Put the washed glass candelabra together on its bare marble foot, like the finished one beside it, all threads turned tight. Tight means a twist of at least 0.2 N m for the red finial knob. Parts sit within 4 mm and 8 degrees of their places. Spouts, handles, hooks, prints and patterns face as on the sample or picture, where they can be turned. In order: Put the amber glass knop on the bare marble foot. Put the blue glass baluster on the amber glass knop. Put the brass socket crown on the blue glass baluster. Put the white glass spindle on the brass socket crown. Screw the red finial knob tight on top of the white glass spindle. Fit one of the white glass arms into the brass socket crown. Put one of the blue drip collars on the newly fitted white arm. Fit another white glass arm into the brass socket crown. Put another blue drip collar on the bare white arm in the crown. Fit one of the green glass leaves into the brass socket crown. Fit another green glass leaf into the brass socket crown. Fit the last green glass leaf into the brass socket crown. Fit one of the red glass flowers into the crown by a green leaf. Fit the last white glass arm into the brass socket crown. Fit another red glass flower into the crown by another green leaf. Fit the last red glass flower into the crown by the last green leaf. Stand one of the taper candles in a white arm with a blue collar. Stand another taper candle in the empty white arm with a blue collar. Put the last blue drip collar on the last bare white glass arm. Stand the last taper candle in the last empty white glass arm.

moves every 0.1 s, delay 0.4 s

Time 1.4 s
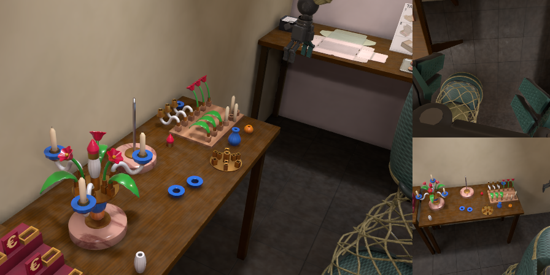C532 R612664688500600500575500566112e698532651

hold
R500497500
R500491500e500491500
R500483500e500482500
R500476499e501478500
R500474499e502478499
R500476500e501478499
R500479500e499479500
R500480500e499479500
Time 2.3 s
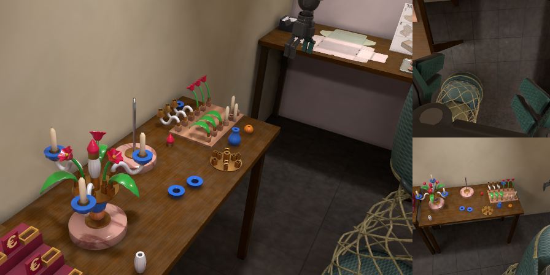C532 R612659688500600500575500566112e698528651

R500480500e500479500
R500484499e498481501
R500491499e497488502
hold
hold
